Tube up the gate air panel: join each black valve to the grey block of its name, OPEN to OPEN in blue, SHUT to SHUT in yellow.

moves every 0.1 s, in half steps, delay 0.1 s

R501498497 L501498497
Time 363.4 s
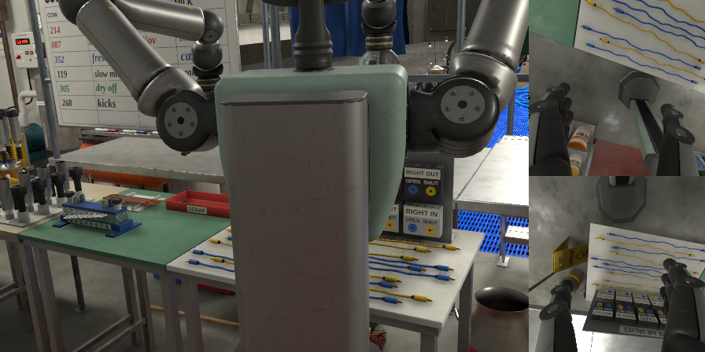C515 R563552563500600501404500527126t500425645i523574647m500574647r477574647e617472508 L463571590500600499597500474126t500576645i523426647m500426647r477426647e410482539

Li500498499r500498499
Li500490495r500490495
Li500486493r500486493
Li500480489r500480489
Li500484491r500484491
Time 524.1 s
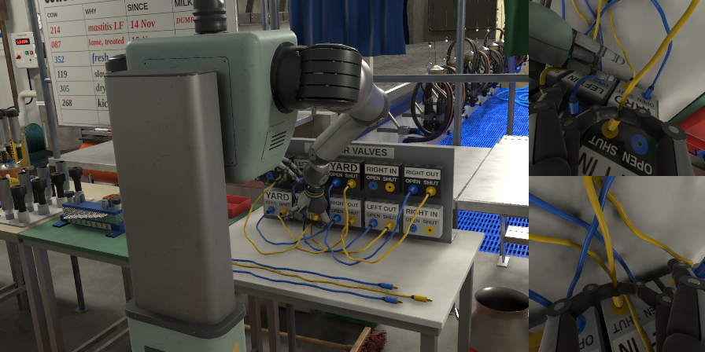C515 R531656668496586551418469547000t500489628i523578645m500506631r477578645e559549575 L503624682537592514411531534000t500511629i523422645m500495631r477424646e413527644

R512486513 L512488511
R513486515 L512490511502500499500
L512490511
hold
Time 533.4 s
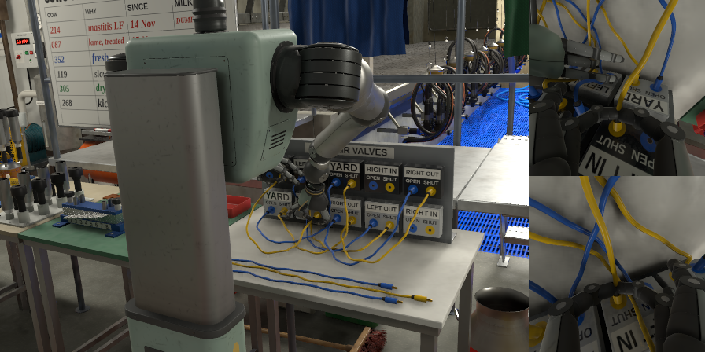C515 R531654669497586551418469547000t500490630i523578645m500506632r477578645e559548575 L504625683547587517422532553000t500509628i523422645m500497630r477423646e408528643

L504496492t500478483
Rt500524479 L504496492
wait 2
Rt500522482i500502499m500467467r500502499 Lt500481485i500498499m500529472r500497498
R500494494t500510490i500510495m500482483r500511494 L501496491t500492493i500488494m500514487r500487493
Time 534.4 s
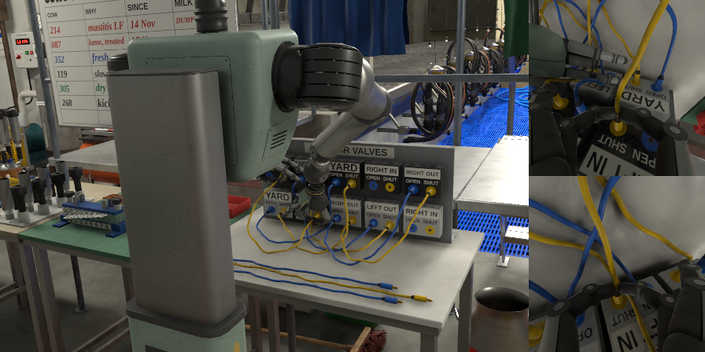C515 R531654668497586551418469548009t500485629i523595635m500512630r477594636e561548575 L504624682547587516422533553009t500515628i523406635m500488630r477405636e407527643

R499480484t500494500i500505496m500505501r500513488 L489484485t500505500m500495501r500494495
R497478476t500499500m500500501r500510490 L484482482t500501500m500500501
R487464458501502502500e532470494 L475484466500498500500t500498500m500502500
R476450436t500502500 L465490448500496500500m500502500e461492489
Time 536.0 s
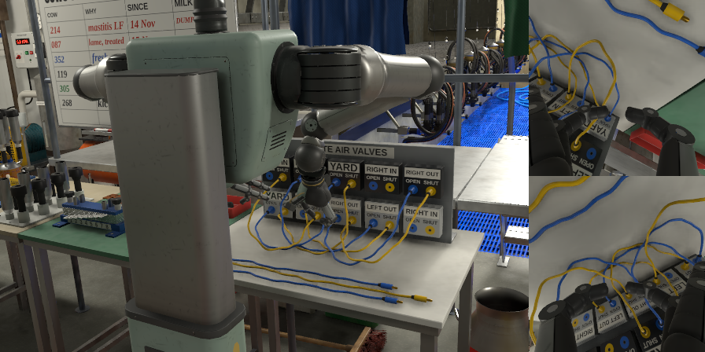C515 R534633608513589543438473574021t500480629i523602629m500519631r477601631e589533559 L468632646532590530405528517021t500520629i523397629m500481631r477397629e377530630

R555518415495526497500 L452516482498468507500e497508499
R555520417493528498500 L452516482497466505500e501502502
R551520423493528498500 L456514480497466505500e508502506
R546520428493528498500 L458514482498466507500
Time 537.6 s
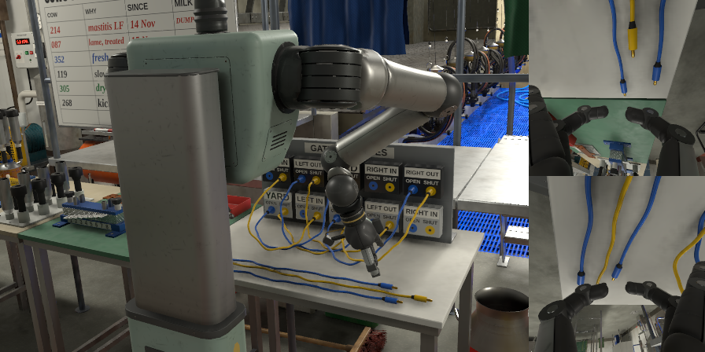C515 R563652568537593503518490598021t500480629i523602629m500519631r477601631e593542552 L443646638479593530436510424021t500520629i523397629m500481631r477397629e403540640

R514514512497520499500 L499538498499476503500
R511510513497514499500 L499532498499482503500
L499518498
R501500502500502500500
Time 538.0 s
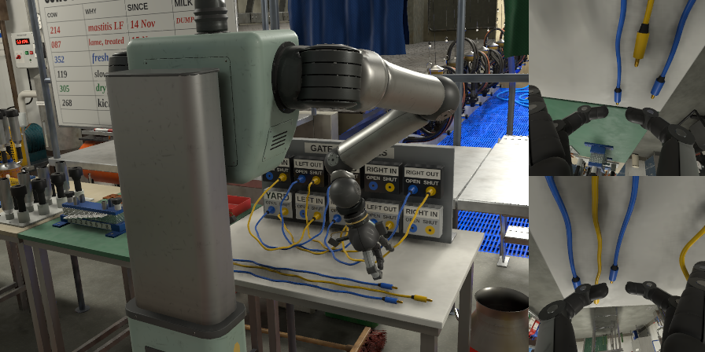C515 R566655570538592496531492595021t500480629i523602629m500519631r477601631e591544553 L442653638472593525448507415021t500520629i523397629m500481631r477397629e407544640

hold
hold
R497510499 L503512501500498500500e513502502
R495524497 L503528503500496500500
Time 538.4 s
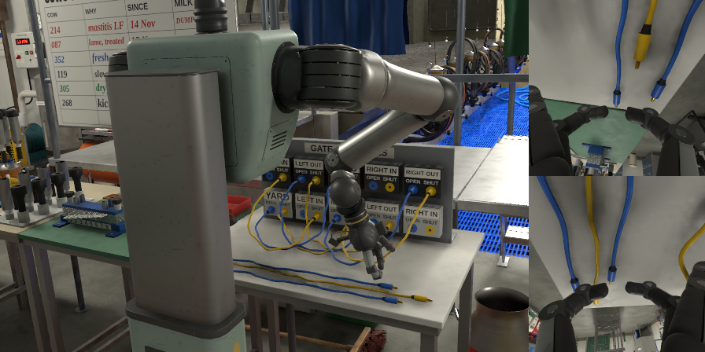C515 R566655571538592496531492595021t500480629i523602629m500519631r477601631e591544553 L442654638472593525448508415021t500520629i523397629m500481631r477397629e408544640

R495532497 L503534503500496500500
R495532497 L501536502
R495530497 L500532500
R497526497 L499526498
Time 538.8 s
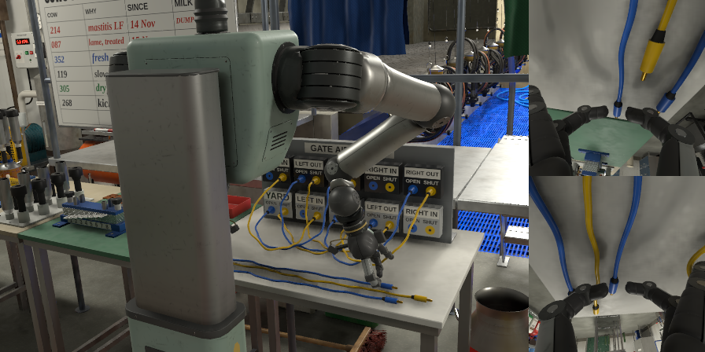C515 R565662571538592495531492595021t500480629i523603629m500519631r477601631e589549554 L443662639471593524451507413021t500520629i523397629m500481631r477397629e410548640

R499516498 L501514497
hold
Rt500499502i500499500
hold
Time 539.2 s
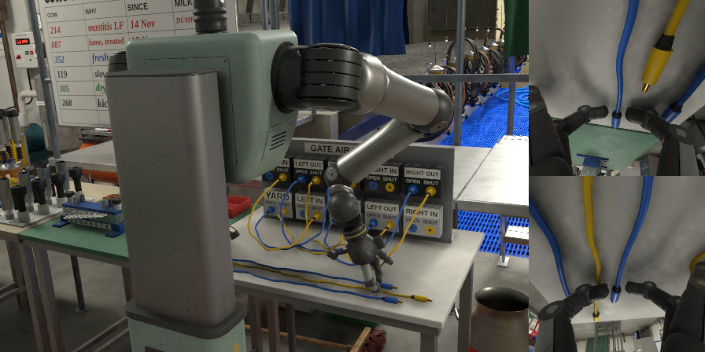C515 R565664570538592495531492595021t500480627i523603629m500519631r477601631e589550553 L443664639472593524450508414021t500520628i523397629m500481631r477397629e410550639

Rm500498500r500502498 L500500500t500499501m500502500
Rm500495500 L498502501t500496501m500505500
R498508501m500495500 L498504501
Rm500495500r500502498 Lm500505500
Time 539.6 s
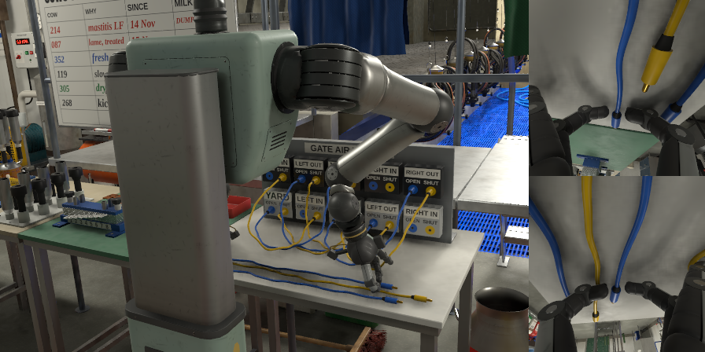C515 R565664570538592496530492595019t500480627i523601630m500516631r477600631e589550553 L443665638472593524450507414017t500518628i523397629m500484631r477397629e410550639

Rm500495500 L499504503t500497501m500505500
R498510501m500495500 Lm500505500
Rm500495500 Lt500498501m500505500
R497512499m500495500 Lt500497501m500505500
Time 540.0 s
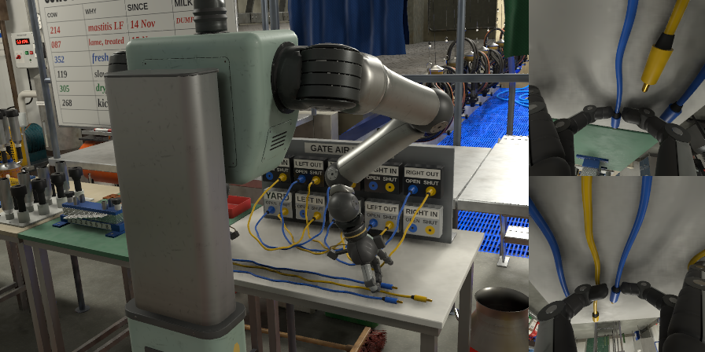C515 R565664570538592496530492595013t500480627i523601630m500511631r477600632e589550553 L443665639472593524450507414008t500515628i523397629m500489631r477397629e410550639

Rm500495500 Lt500497501m500505500
Rt500499502m500495500 Lt500500501m500500499
Rm500495500 Lt500497499i500501501m500507496r500502502
Rt500500502m500499500 Lt500493496i500504504m500514491r500506505
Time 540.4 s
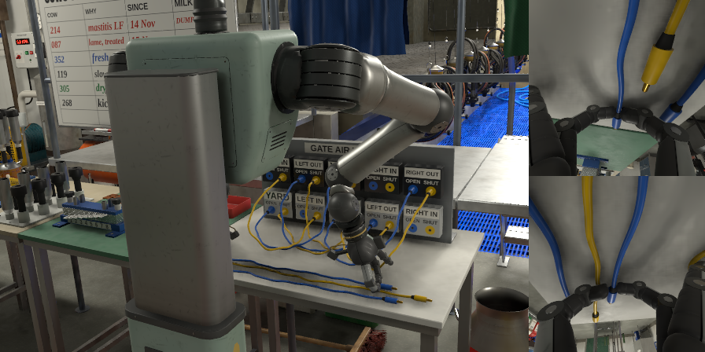C515 R565665570538592496530492595008t500480627i523602630m500505631r477600632e589550553 L443665639472593524450507414004t500514628i523397629m500491631r477397629e410550639

Rt500505500i500500501m500493495r500501499 Lt500490495i500508506m500519488
Rt500510498i500497503m500487491r500498501 Lt500490495i500508506m500518488r500506505
Rt500515495i500494505m500480485r500496503 L500504500t500487493i500506505m500521485r500506505
R498512501t500521489m500471473r500496503 Lt500480486i500506505m500530473r500506505
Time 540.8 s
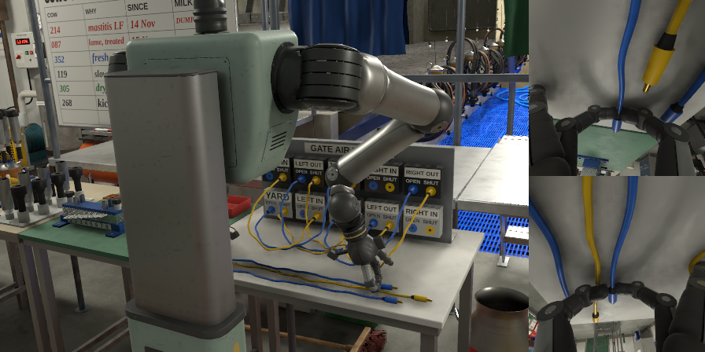C515 R565665570538592495530492595006t500481627i523602629m500505631r477597634e589550553 L443665639472593524450508414001t500513628i523403633m500494630r477403634e410550639

Rt500524486i500493506m500468467r500497503 Lt500478484m500532469r500507505
Rt500524486i500494505m500469467r500498502 Li500507505
Rm500469469r500498501 Li500508506
Ri500491507 L497504499r500503502
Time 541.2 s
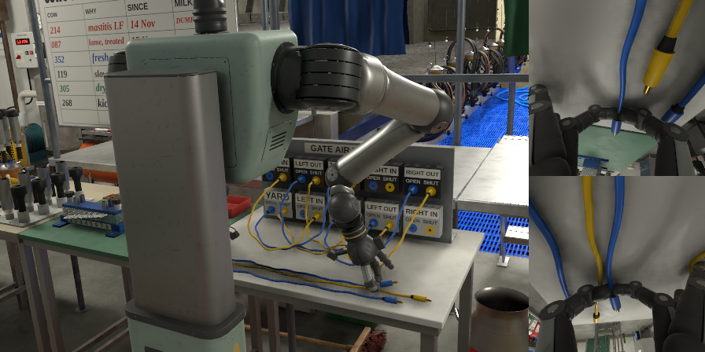C515 R565665570538593496531492595000t500484626i523601630m500502629r477592638e589550553 L443665639473593525450509414000t500512627i523403635m500494629r477411640e410550639

Rt500523486i500490508m500468468r500498501 L497504499499498503500t500479484i500507505m500533469r500504502
Ri500490508m500468467
Rt500524485i500489508m500467466
R499508498 L495500497t500478484i500506505r500503502
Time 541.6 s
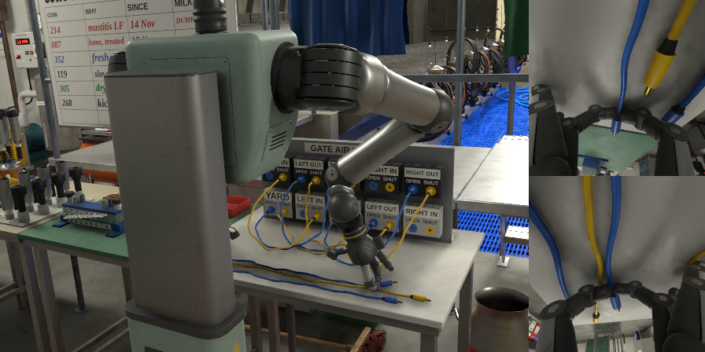C515 R565665571538593497531491595000t500484627i523599633m500502630r477585643e589550553 L443665639473593525451509413000t500512627i523405636m500494630r477415642e410550639

R499490498 L495482497497502503500r500504502
R503466495e504474507 L497458497497506503500
R505436490496496499500t500524483m500466464 L505430496498510501500
R509416489498490501500 L510410493499514498500t500480486i500504502m500531473r500503501e488448510
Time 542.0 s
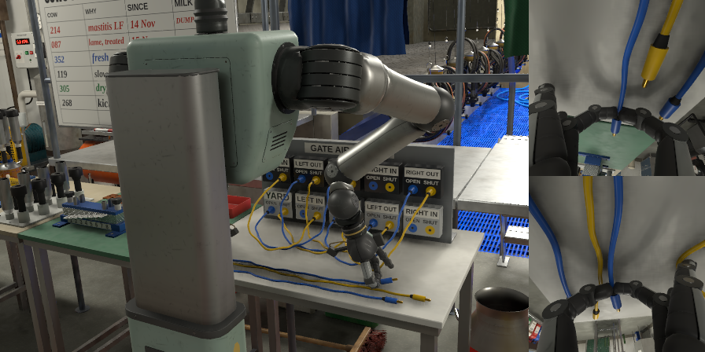C515 R565660571538593497530491595000t500485628i523588641m500503632r477584643e591545554 L443659639473593525448508415000t500511628i523411640m500494630r477419644e407545640

R515408487502486499500e527422491 L517400488499516498500t500481487m500529475r500503501e501430516
R519410488502484499500t500524481m500466462e523410493 L528402483499520498500t500479485i500503502m500532471e523416520
R520416491503478501500t500523483m500467465r500505497e528420476 L544410480499526496500t500477482i500504502m500534466r500502501e536416516
R521424493505472503500t500521485i500503498m500469469r500505497e538432454 L557420475498532494500t500479483i500504502m500533469e549420514
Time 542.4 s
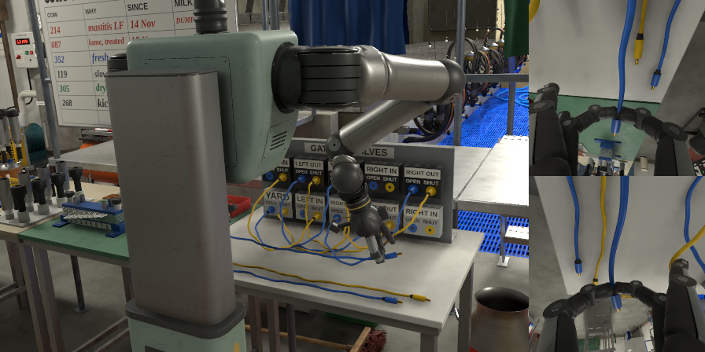C515 R568640569537593502519490598000t500486629i523585642m500503632r477583644e597528550 L448638637479594528437509423000t500511629i523414642m500494631r477422645e410528643

R522436495505470503500t500518488i500501499m500472475r500503498 L566434470498534494500t500481486i500502501m500531473e551440509
R522448497505468503500t500515491m500477481 L571446467500536494500t500484488i500505502m500527478r500504501e552458504
R519456500507468502500t500514492i500502498m500478482r500501499 L572456469500536494500t500487491i500505503m500523483e561452501
R517460501507468502500t500517489i500505497m500475478r500503498 L574462468498536494500t500489493i500504502m500520486e554456499
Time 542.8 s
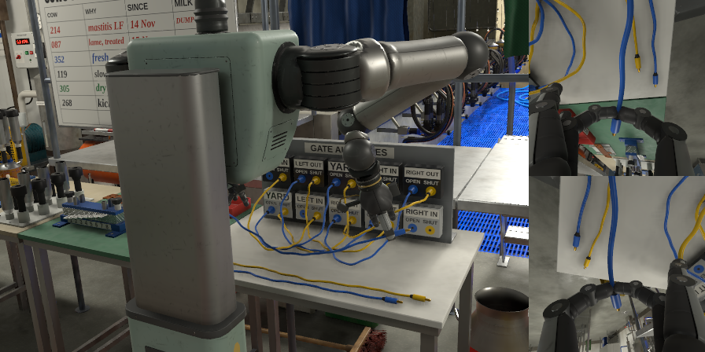C515 R572627569533593514496486599000t500485629i523582644m500503633r477584643e605518536 L463625631491594532420512442000t500511629i523419644m500494631r477425646e422516644

R516466505507468502500t500519487m500472474r500505497e535496413 L572466471498536494500i500502501r500499500e543472497
R515470508507466502500t500521485i500506496m500469470 L574470470499538492500i500499499r500497499e539482496
R513474508507468502500t500523483i500505497m500467466r500505497 L577470471499536492500
R512480511505468503500t500525480m500465461e520512410 L581474472499536492500t500488492i500500499r500498499
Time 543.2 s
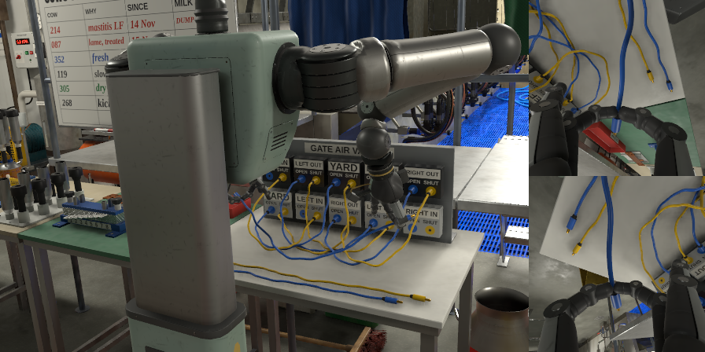C515 R576620571527593526473481594000t500486629i523584643m500503633r477586642e612516517 L480617625505595532407516466000t500512629i523421645m500494632r477425646e432510644

R511488515505468503500 L584478475499536492500
R510494520507468502500 L586480475499536492500
R508500525507468502500 L591482475500536494500
R505508528507468502500 L595486476500536494500
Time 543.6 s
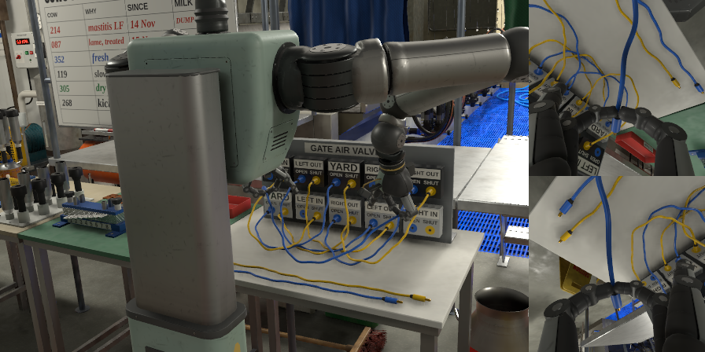C515 R579618574518592535452477584000t500486629i523588641m500503633r477588641e614520501 L499613619518594528402520493000t500512629i523422645m500494632r477423645e441510642

R502514533507468502500 L596490480499534492500
R501522537507470502500 L597494482498532492500
R501528542507472502500 L600498485498532492500i500501501
R501534544506474500500 L599502489499532492500t500487491m500522484
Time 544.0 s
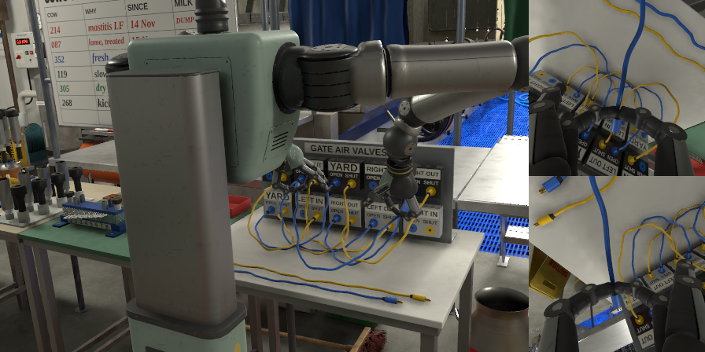C515 R580622582508590542434473570000t500486629i523588640m500503633r477588640e614524497 L522611615528594521405524517000t500512629i523422645m500494632r477423645e450513640

R504542551504474501500 L598508498500530494500
R509550556505476503500e499518544 L597510509500526494500e542516487
R516558564505478503500e497520558 L595518522500524494500t500484489m500525480e542522487
R521564567504482501500 L587524535500520494500t500482487m500528476e537528486
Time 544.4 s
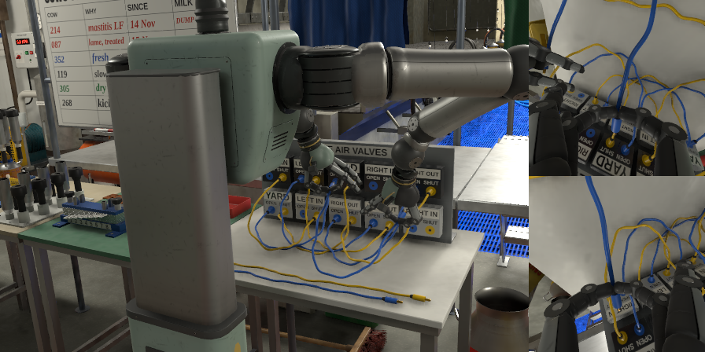C515 R582633594499589545423470556000t500486629i523588640m500503633r477588640e613528507 L544614615535593513411528537000t500512629i523423645m500494632r477423645e460517637

R524566568502488499500 L574532548501514496500t500480485m500530473e535528485
R528566569502492499500 L562534556501510496500t500478483m500533469e533530485
R529562564 L549534556499506498500t500477481m500535465e529530486
R526558557502498499500 L540530552499504498500
